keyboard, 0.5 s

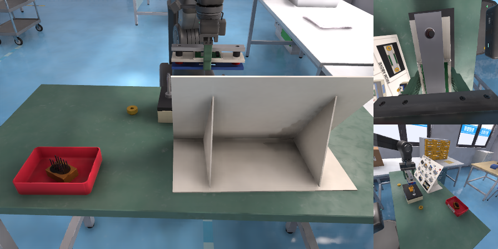R 61 310 743, 1 100 0, 3 0 100, 56. Base. Camera 485, 1 58 81, 100 -1 0

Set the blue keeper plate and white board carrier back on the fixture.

> a28 f19 x16
